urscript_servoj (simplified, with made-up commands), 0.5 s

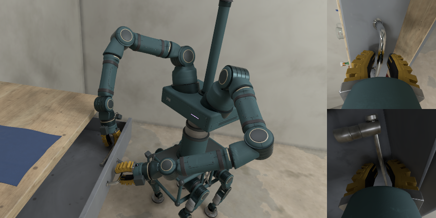R joints 8 65 16 91 -32 34 -9, 566 -43 774, -8 29 -95, -59 76 28, 21. L joints 63 87 56 96 6 4 -26, 642 167 792, 67 -66 -34, -24 24 -94, 30. Torso joints 106. Camera 989 770 1474, -58 -66 -48, -78 61 10
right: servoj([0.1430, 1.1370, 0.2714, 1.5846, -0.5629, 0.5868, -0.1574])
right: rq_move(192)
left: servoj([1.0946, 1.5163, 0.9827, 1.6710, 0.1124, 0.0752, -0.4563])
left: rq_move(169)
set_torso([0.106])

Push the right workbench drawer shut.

right: servoj([0.0777, 0.9278, 0.2827, 1.6339, -0.5385, 0.7111, -0.1269])
right: rq_move(84)
left: rq_move(173)
